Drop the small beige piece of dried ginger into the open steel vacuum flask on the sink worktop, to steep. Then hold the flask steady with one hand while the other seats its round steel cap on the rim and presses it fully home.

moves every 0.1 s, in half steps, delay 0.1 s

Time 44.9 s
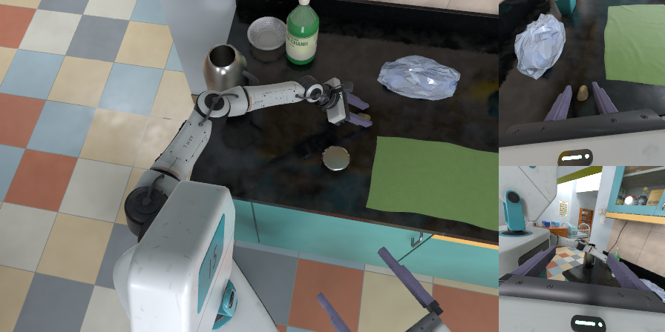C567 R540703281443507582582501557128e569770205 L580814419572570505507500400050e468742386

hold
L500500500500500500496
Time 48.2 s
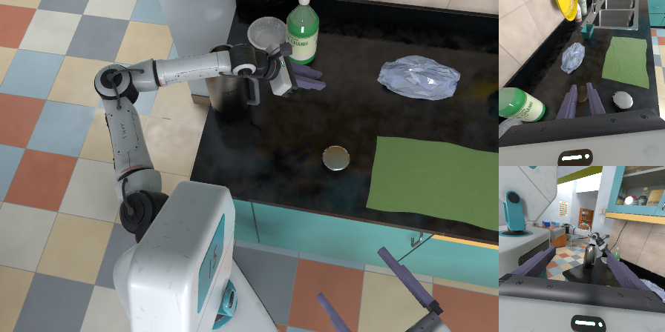C567 R540703281443507582582501557128e569770205 L535758419574564519525501403024e412718388

L408440500500494497500
L406444499499494498500
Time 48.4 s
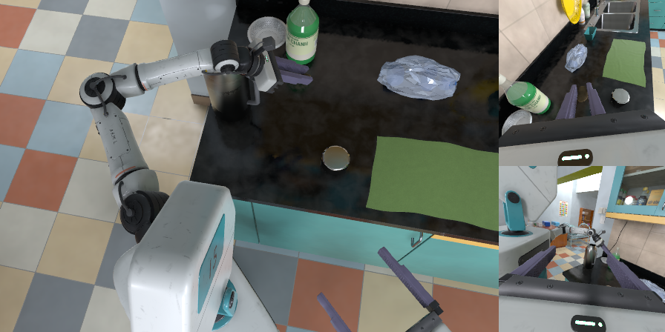C567 R540703281443507582582501557128e569770205 L525751419575563521527501404024e403721384

L403450499499492498500
L397458498502492499500e441550456
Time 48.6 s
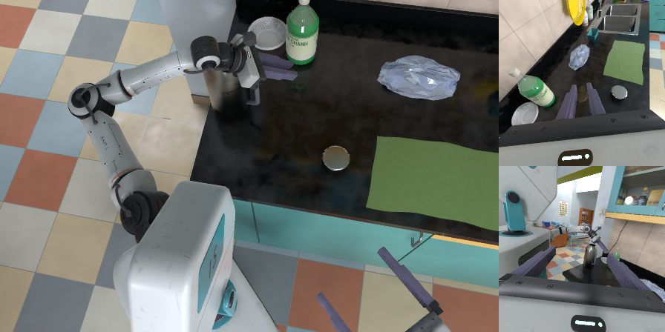C567 R540703281443507582582501557128e569770205 L515746418575562523530500405024e396726380

L394466497502492499500e443560452
L393474496500492497500e450560448
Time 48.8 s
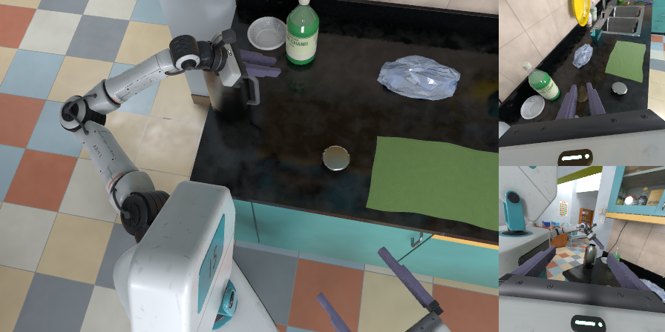C567 R540703281443507582582501557128e569770205 L503742418575561527533501406024e390732375

L392484497500492497500e459560446
L392492497499494498500
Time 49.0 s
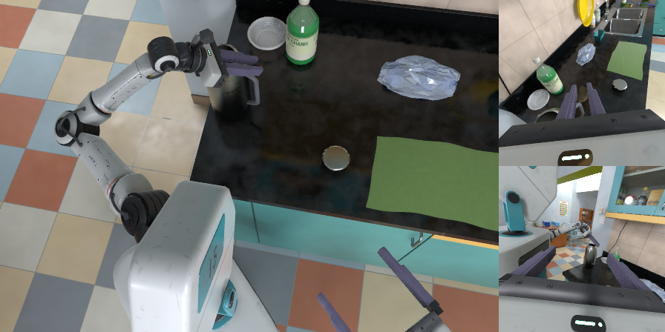C567 R540703281443507582582501557128e569770205 L492740418575560529536500407024e385739369

L404500498500494500500
L420504499500494500500
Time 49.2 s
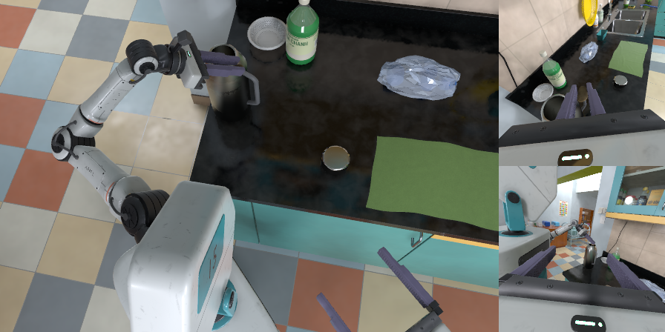C567 R540703281443507582582501557128e569770205 L481740417574559531539500408024e381745363

L444506498
L466504500500498500500
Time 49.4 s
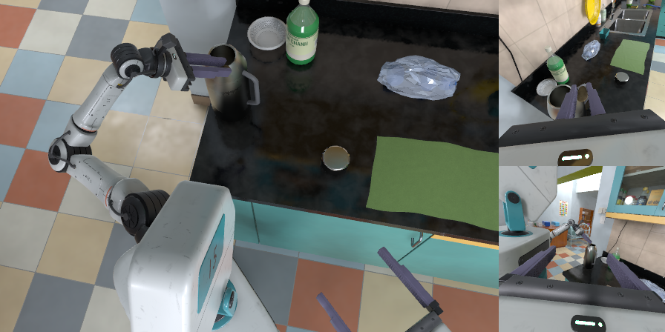C567 R540703281443507582582501557128e569770205 L475740417574559532540500408024e379748359

L483502500
Le502508499
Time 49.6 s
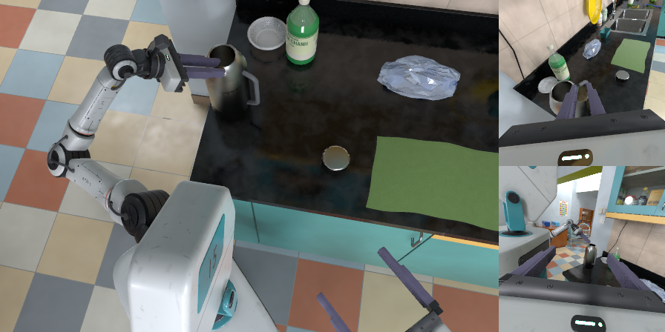C567 R540703281443507582582501557128e569770205 L473740417574559533541500409024e378748357

hold
hold
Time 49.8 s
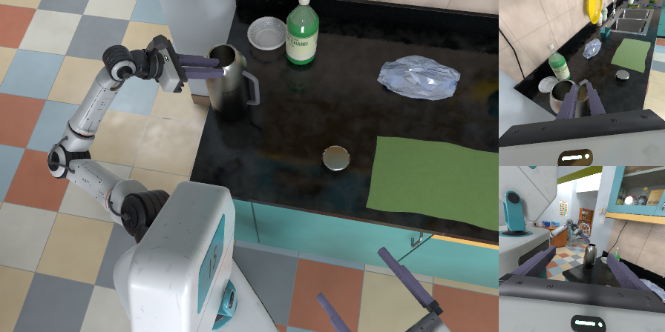C567 R540703281443507582582501557128e569770205 L473740417574559533541500409024e379749358

hold
hold
L501500509
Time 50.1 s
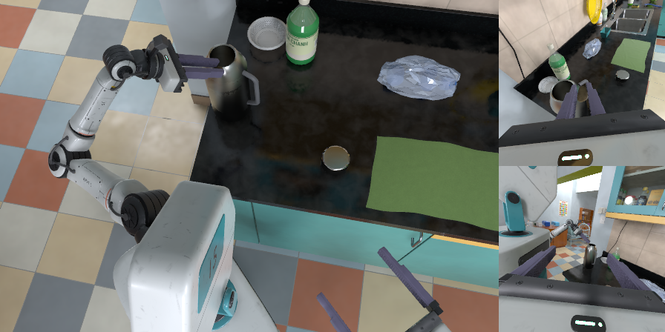C567 R540703281443507582582501557128e569770205 L473740417574559533541500409024e379749358

L503502518
L505504534
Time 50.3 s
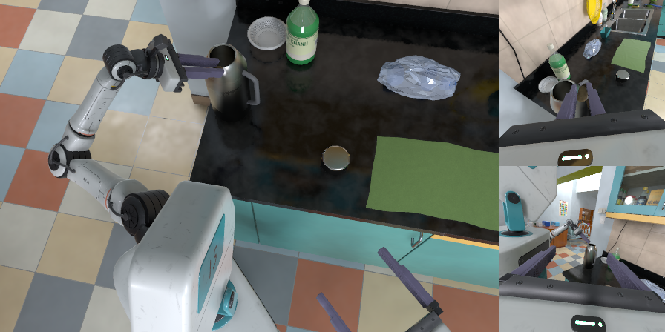C567 R540703281443507582582501557128e569770205 L473741418574559533540500409024e379748359

L507504547
L509506557
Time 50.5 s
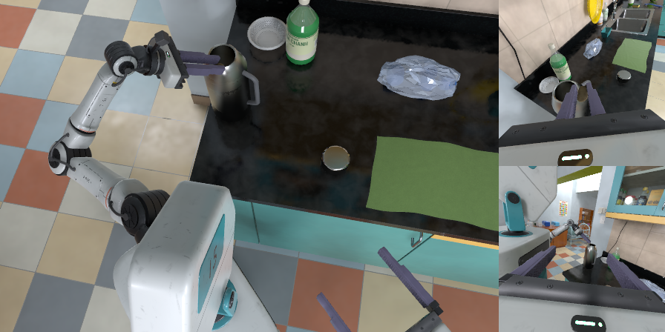C567 R540703281443507582582501557128e569770205 L473741421574559532540500409024e380748359

L510508562
L506516550
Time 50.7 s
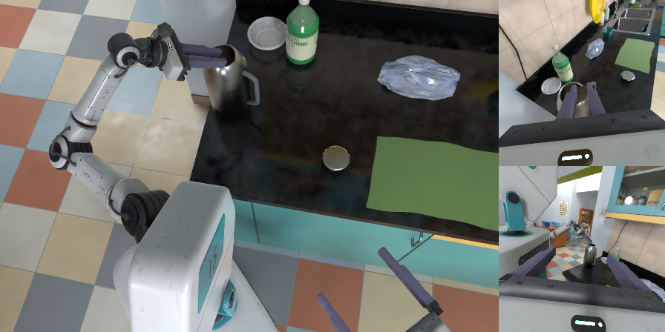C567 R540703281443507582582501557128e569770205 L475742429574559532540499408024e382744364

L503524532e506504505
L502524516
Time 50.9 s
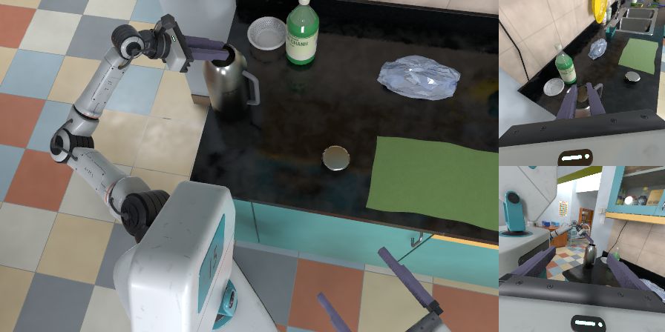C567 R540703281443507582582501557128e569770205 L475744434574559532540499408024e382744365

L501518504502500499511
L500512500500500500500
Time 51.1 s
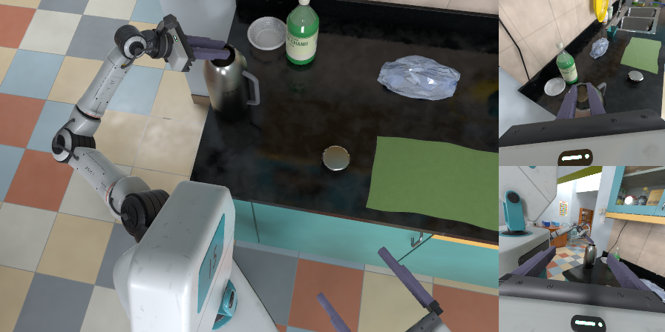C567 R540703281443507582582501557128e569770205 L476746435574559533540500409024e382744365

hold
hold
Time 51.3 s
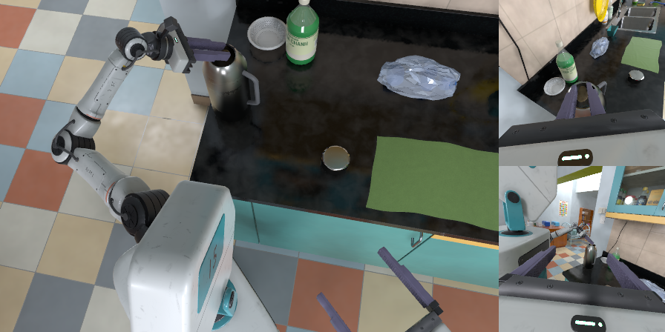C567 R540703281443507582582501557128e569770205 L476747435574559533540500408024e382744364

hold
hold
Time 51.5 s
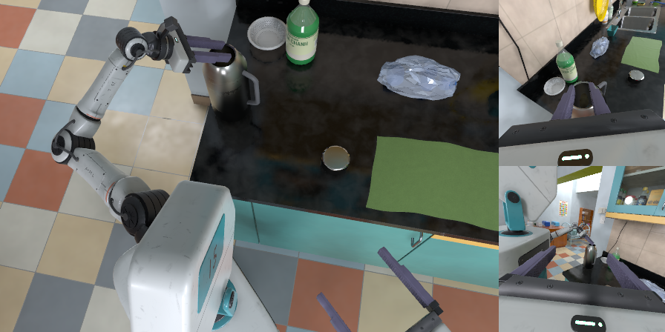C567 R540703281443507582582501557128e569770205 L476747435574559533540500409035e382744364

hold
hold
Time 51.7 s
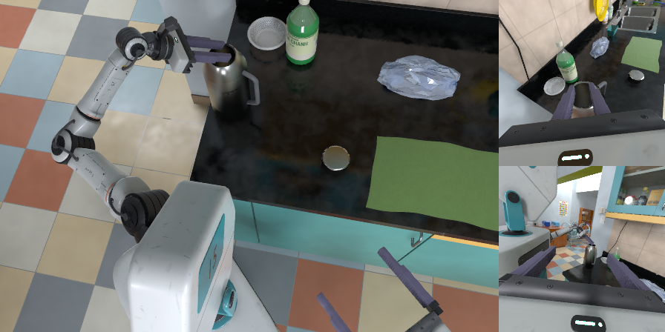C567 R540703281443507582582501557128e569770205 L476747435574559533540500409035e382744364

hold
hold
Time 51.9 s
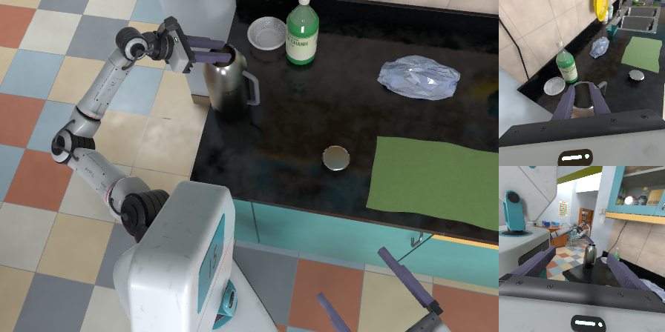C567 R540703281443507582582501557128e569770205 L476747435574559533540500409035e382744364

hold
hold
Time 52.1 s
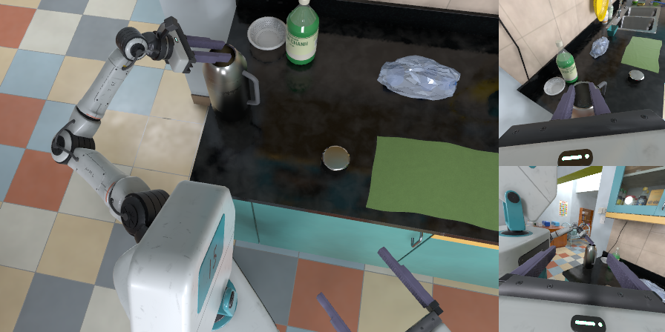C567 R540703281443507582582501557128e569770205 L476747435574559533540500408035e382744364

hold
hold
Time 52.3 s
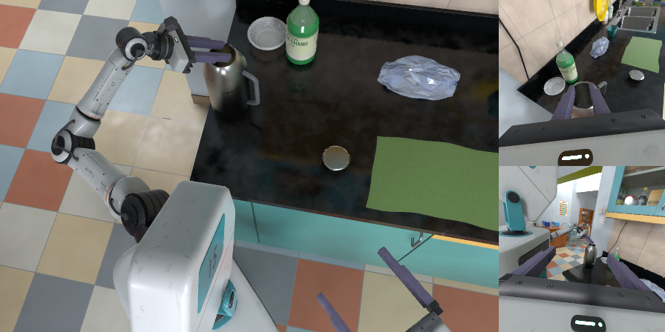C567 R540703281443507582582501557128e569770205 L476747435574559533540500408035e382744364

hold
hold
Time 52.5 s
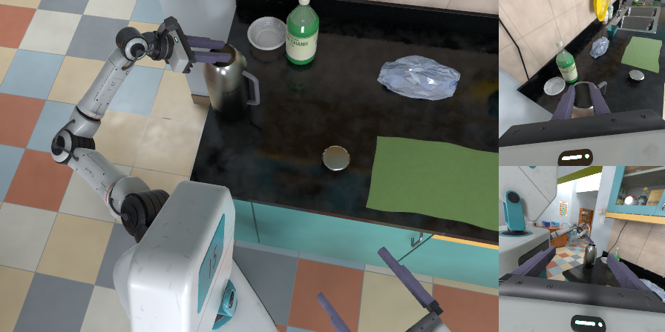C567 R540703281443507582582501557128e569770205 L476747435574559533540500408035e382744364

hold
hold
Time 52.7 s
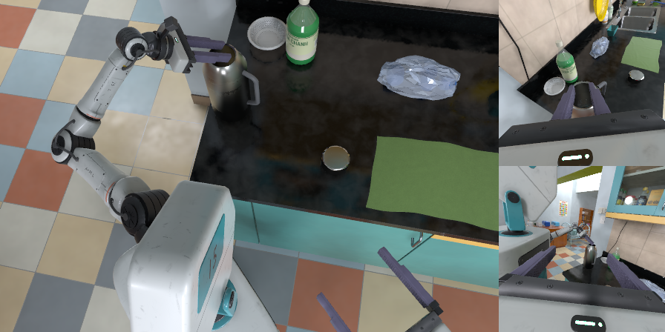C567 R540703281443507582582501557128e569770205 L476747435574559532540500408035e382744364

R500502500500500500484 L500498500500500500540
R500506507 L500490500500500500540
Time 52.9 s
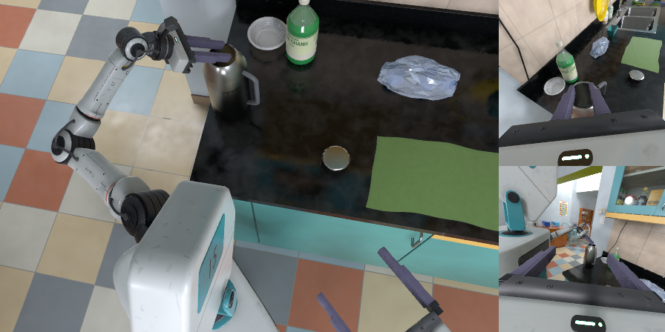C567 R540703281443507582582501557128e569770205 L476747435574559533540500408035e382744364

R502516516497502500500 L496482498501502502540
R504530529496504498500 L478482496500506503540
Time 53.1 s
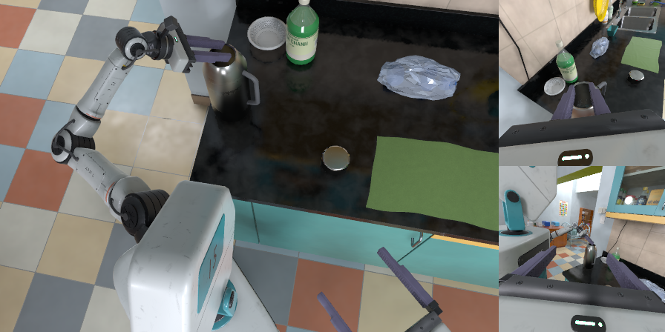C567 R540704282443507582582502557112e568770205 L475746435574559532540500408035e382744365

R506544543495504496500 L455492496498508504540
R508558559492506496500 L432520495498510504540
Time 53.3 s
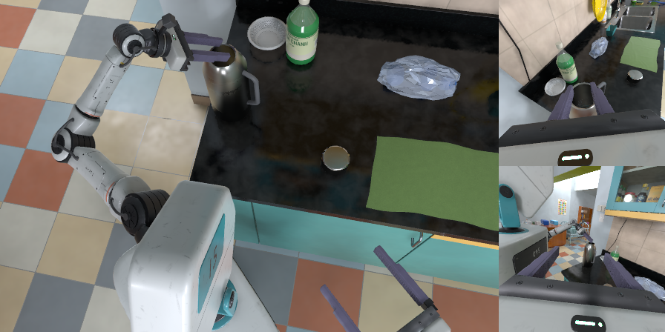C567 R541708286445509583583502556112e567772206 L472744435574560530538500407065e382744364

R509568570489508495500 L419548494497510507540e487532468
R510574575489508495500 L415564492497510507534e488534467
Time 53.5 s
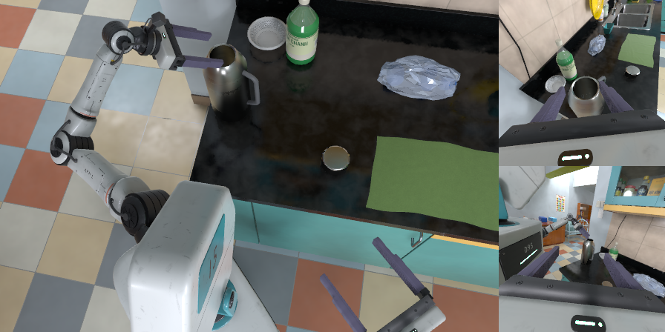C567 R542714293446513584584502554112e565774207 L464747434574561527534500406104e380747361

R510576575491510494500 L423574492497512507500e487524468
R511576573491510494500 L441586493499514508500e490520473
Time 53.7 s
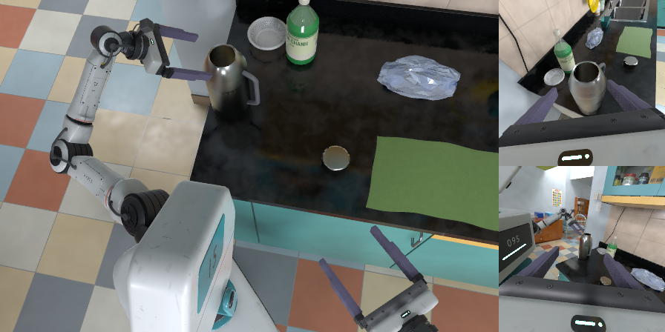C567 R543723301449517584586503551112e563777209 L455754433574563524530500405128e379750357

R511576573489510495500 L461598494499514508500e495520479
R512576575489510495500 L481606494497512507500e498520484
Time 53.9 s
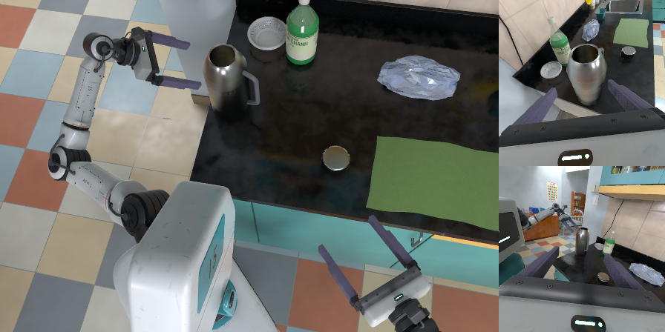C567 R544731309452521585588503548112e562779211 L449764432573565519525501403128e378752354

R512576575489508495500 L494608495497510507500e501518487
R512574575491508494500 L505604496497508507500e505516494
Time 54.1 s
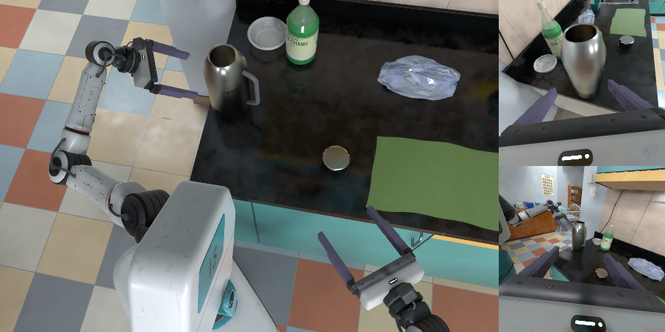C567 R545739317455525586589503545112e560780214 L448776432572567515521500402128e378755353

R512576575491510494500 L513602498499508506500e509516499
R511576573489510495500 L516590498499508506500e508514501
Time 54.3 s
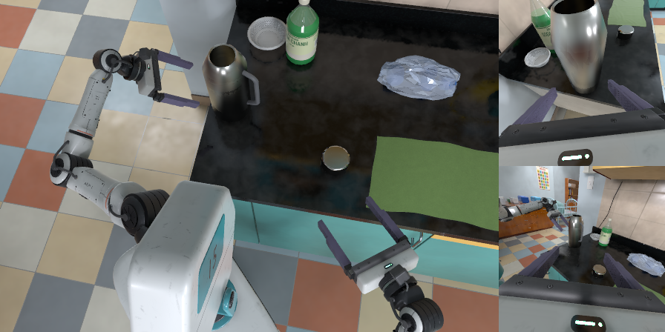C567 R546747325458529586590503543112e559782217 L449787431571569513517500402128e379756353

R511576573489510495500 L516574498e508512504
R512574575488510494500 L513550498500502503500e507510503
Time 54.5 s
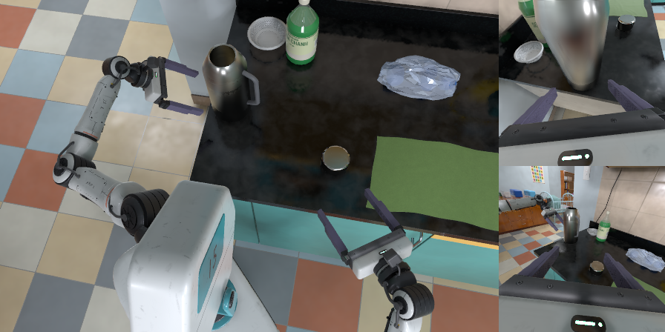C567 R547754331461532586591503541112e558782219 L450795431571570511515500401128e380757353

R512574575491510494500 L509528499
R511574573491508494500 L503512500
